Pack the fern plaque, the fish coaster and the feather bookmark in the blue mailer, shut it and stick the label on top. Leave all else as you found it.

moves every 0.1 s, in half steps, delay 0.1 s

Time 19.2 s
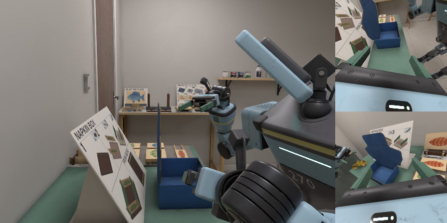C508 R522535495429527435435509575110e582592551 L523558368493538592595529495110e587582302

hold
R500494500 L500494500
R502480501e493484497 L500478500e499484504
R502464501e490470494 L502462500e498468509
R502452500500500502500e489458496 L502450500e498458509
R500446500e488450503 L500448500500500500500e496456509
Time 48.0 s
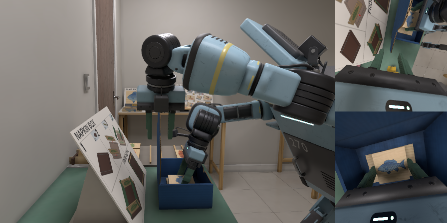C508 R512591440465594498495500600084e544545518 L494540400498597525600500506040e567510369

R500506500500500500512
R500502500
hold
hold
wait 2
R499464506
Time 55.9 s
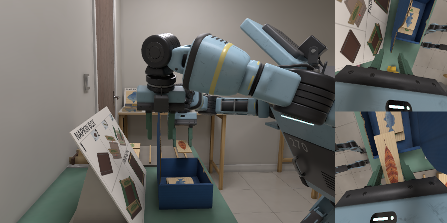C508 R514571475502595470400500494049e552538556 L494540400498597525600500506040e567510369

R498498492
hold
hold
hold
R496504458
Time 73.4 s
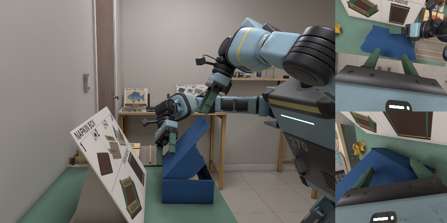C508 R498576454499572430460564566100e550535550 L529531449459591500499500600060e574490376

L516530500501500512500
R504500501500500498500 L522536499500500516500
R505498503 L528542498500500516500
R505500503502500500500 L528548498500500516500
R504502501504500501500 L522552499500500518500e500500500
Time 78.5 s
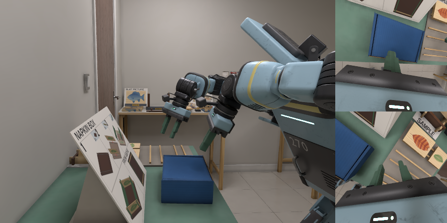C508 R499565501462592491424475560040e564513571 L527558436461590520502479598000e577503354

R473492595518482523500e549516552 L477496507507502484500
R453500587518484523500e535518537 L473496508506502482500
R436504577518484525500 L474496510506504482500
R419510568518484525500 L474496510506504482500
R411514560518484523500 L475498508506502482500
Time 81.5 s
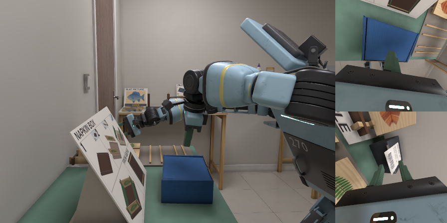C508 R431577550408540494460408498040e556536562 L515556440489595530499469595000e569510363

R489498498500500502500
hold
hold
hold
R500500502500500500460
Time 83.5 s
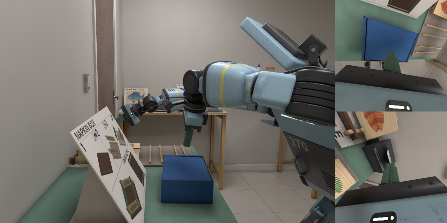C508 R431563550413548493452412497000e555526560 L515556440489595531499469595000e569510363

R573478489497482497500
R589496487497476503500
R599504485495472505500
R605504482495470505500
R608504481495470505500
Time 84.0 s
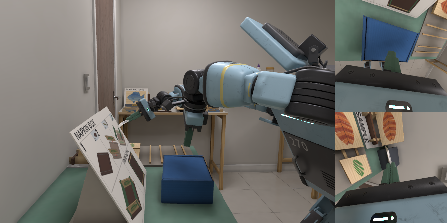C508 R453560547416549475452413490000e571522579 L515556440489595531499469595000e569510363

R608504479495470505500
R608504481495470505500
R608504481495470505500
R608504481493470506500
R606506479493470506500
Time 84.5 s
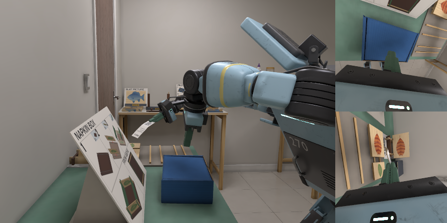C508 R482560542424543452460410482000e594529595 L515556440489595531499469595000e569510363

R601504476495470505500
R594504470495470505500
R581504459495472505500
R567504445495472505500
R550502431495470505500
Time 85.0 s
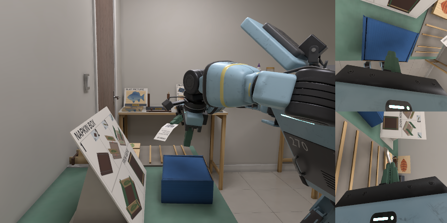C508 R507561533437537431470407477000e612534601 L515556440489595531499469595000e569510363

R535502420493470504500
R521502407493472504500
R511502397495472505500
R506502394495472505500e423486477 Le502500500
R504500394495472505500
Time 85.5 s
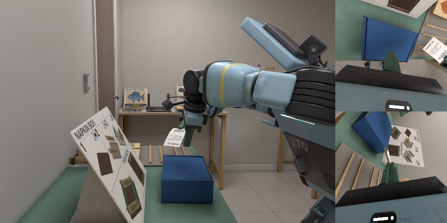C508 R514562509457531415480405476000e604534599 L515556440489595530499469595000e569510363

R502498395495472505500
R504502394495472505500e421520461
R504502394495472505500e422536455
R505502396495472505500e424546448
R505500396495474505500e426550439
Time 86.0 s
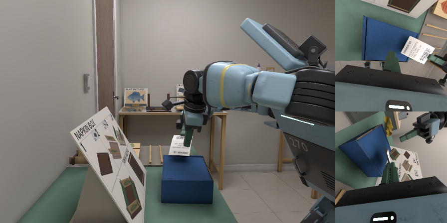C508 R515562479480525405491403476000e581536589 L515556440489595530499469595000e569510363

R504502403495476505500e434554435
R502500421495480505500e448546442
R501500442497484503500e465538455
R502500465498490500500e479526470
R502500481e490516484
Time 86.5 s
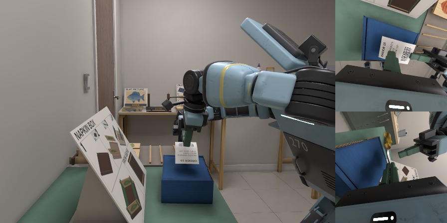C508 R516562458498521402499402479000e565548573 L515556440489595530499469595000e569510363

hold
hold
hold
hold
R499526502504500501500 L499524502500502500500
R495550505508502500500e503520497 L499546506500504500500
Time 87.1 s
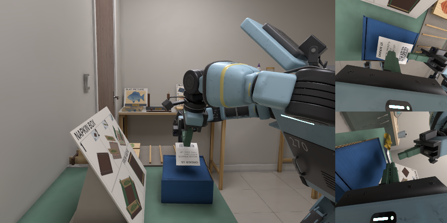C508 R516562456499520402499402480000e564550571 L515556440489595531499469595000e569510363

R496552507508502500500e506522501 L499554506500504498500
R496538511506502501500e507512503 L499548504500502500500
R498528511 L500542502
R500520508502500500500 L500538502
R501512504502500500500 L500538500
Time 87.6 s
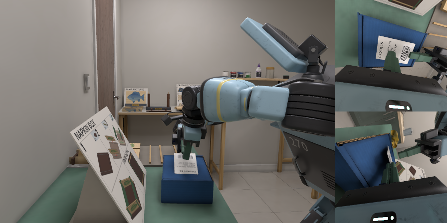C508 R516573458497526403500403474000e566554572 L515569441490595531501469595000e567516363

R499506502 L498532500
R500502502 L500524500
L500518500
L500512500
L500506500
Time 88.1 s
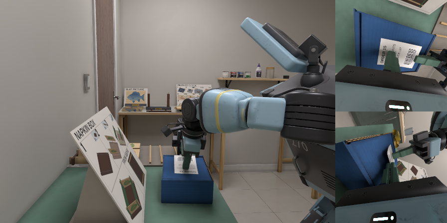C508 R516575459497527404499404473000e566555572 L515577441489595531501469595000e567520363

L500504500
hold
hold
R500500500500500500516
hold
hold
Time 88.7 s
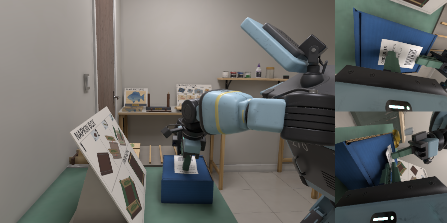C508 R516575459497527404500404473013e566555572 L515577441489595531501469595000e567520363

hold
R501500512
R502498534
R500488560e532502533
R501472576e538496540
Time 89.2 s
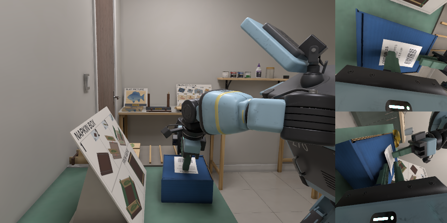C508 R516575464497527404500404473016e568555574 L515577441489595531501469595000e567520363

R505458583504500499500 L500496500
R509448584508500500500 L500482502
R515442583515498501500e521476522 L501476520e498480517
R523438579524498498500e538440538 L501482549
R522446569526502498500 L500498553
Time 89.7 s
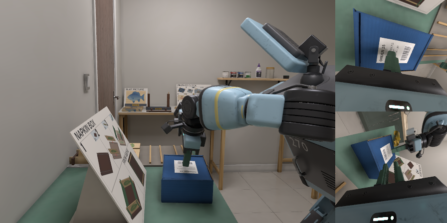C508 R518562486498535406499406465016e579550585 L515574444489595531501469595000e566518364

R517452556522502499500 L501516529
R514468536516500500540 L499522506
R507480521510498500540 L498520500
R503490512506498499540 L500512500
R501496504502500500500 L500508502
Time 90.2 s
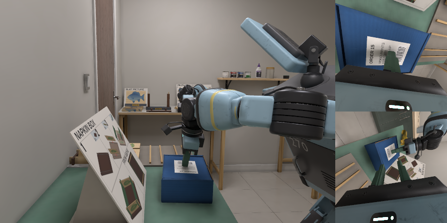C508 R522552498498549413499413451041e585538591 L515577450489595531501469595000e564519370

L500500502
L501482504
L501474522
R500500500 L500482551
L501500555
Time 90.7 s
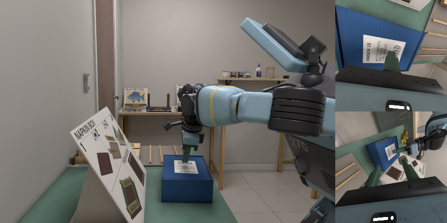C508 R522551498497550413499413450060e585538591 L515574453490595531501469595000e564518372

L501514533
L500520508
L500518500
L500514500
hold
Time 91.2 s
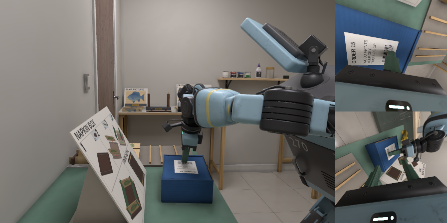C508 R522551498497550413499413450060e585538591 L515577459489595531501469595000e562519378

L500508500
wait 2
L500468500
L503432495
L516426474495500505500
L530448446490500509500
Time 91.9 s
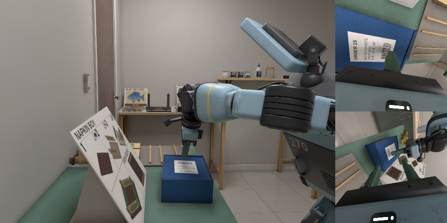C508 R522551498497550413498413450060e585538591 L515570459489595531501469595000e563516378

L538460427488498509500e531452439
L541468421486498509540e538450436
L543470420484498512540e541458437
L545470420484498512540e545464436
L544470418484498510540
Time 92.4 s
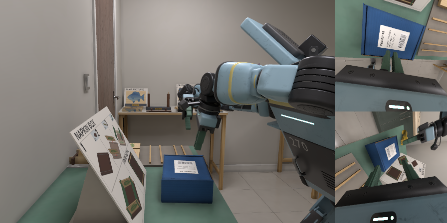C508 R522551498497550413499413450060e585538591 L526559441480596519502481598015e572503362

L544468418484498510540
L544468418484498512536
L543470420486498511500
L536474434488498509500
L526480451489500505500
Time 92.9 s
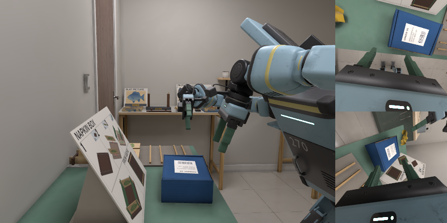C508 R522551498497550413499413450060e585538591 L538550419469595506502495600079e586497345

L516488470492500502500e514508480
L509494484e505512486
Le501508494
L501500498
hold
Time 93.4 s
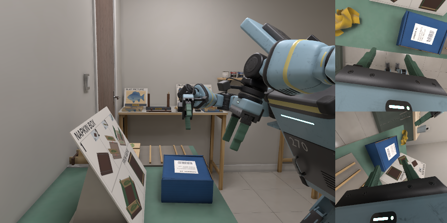C508 R522551498497550413499413450060e585538591 L542547411466594501502500600079e591498340

hold
L500500500500500502500
hold
hold
hold
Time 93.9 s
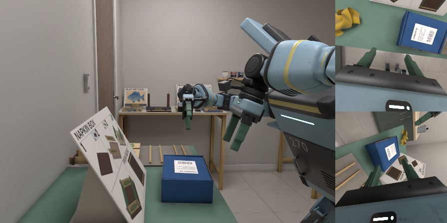C508 R522551498497550413499413450060e585538591 L542547411465594501502500600079e591498339

hold
hold
hold
hold
hold
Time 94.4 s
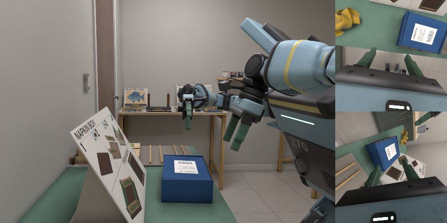C508 R522551498497550413499413450060e585538591 L542547411465594501502500600079e591498339

hold
hold
hold
hold
hold
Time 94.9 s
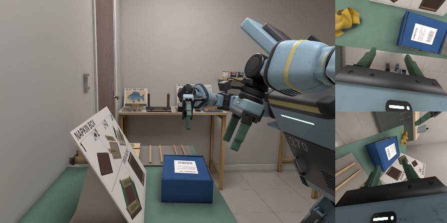C508 R522551498497550413499413450060e585538591 L542547411465594501502500600079e591498339

done
